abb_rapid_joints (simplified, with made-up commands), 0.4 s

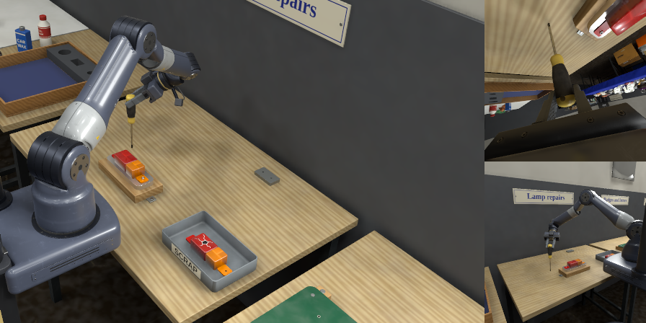R joints -24 63 56 46 89 -128, 465 361 185, -59 52 -61, -65 -76 -1, 33. Torso joints 589. Base. Camera -383 -1091 1136, 56 60 -57, 76 -64 8
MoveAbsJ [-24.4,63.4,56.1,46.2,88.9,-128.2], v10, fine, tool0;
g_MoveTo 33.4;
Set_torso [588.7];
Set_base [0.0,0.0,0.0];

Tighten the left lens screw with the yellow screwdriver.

MoveAbsJ [-30.3,55.6,62.3,30.4,75.1,-120.6], v200, fine, tool0;
g_MoveTo 26.7;
Set_base [-0.2,-0.2,0.0];
